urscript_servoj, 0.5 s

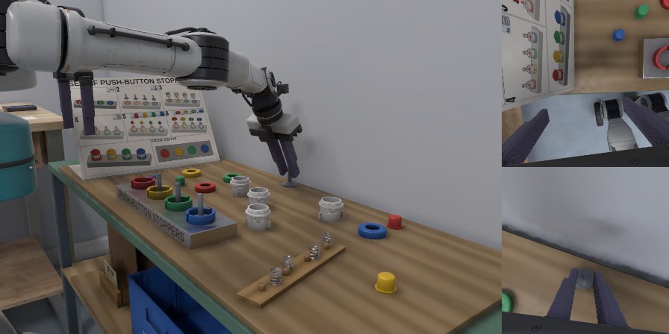R joints 83 7 -97 40 -103 56 -147, 736 -103 53, 46 4 -89, 10 -100 0, 27. L joints 98 67 -88 130 -81 95 -117, 341 260 166, 0 0 -100, 0 -100 0, 128. Torso joints 307. Base. Camera -78 -865 344, 65 72 -25, 75 -67 0
servoj([1.4564, 0.1202, -1.6921, 0.6902, -1.7992, 0.9788, -2.5667]) # right
rq_move(200) # right
servoj([1.7174, 1.1652, -1.5349, 2.2629, -1.4170, 1.6645, -2.0355]) # left
rq_move(0) # left
set_torso([0.307])
set_base([0.000, 0.000, 0.0000])

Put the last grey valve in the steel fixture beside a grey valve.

servoj([1.4504, 0.1153, -1.6950, 0.6836, -1.8027, 0.9716, -2.5660]) # right
rq_move(254) # right
